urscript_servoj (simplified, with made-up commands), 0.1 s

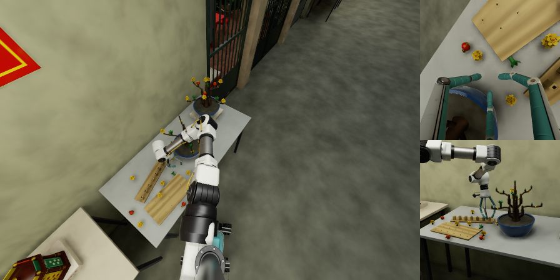R joints 19 85 -55 112 74 -73 39, 298 -540 106, -23 -6 -97, 96 -19 -22, 47, tips 0 -31 200, 26 15 199, -26 15 200. Torso joints 525. Base. Head -83 58. Camera -19 -81 1256, 6 -52 -85, -99 -12 0
servoj([0.3395, 1.4827, -0.9562, 1.9475, 1.2911, -1.2795, 0.6883])
rq_move(186)
set_thumb([0.000, -0.031, 0.200])
set_index([0.026, 0.015, 0.199])
set_middle([-0.026, 0.015, 0.200])
set_torso([0.525])
set_base([0.000, 0.000, 0.0000])
set_head([-1.4553, 1.0083])

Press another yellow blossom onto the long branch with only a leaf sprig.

servoj([0.3683, 1.4288, -0.9264, 1.7838, 1.2793, -1.2183, 0.5960])
set_index([0.026, 0.015, 0.200])
set_middle([-0.025, 0.015, 0.200])
set_base([0.000, 0.000, 0.0001])
set_head([-1.4536, 1.0083])
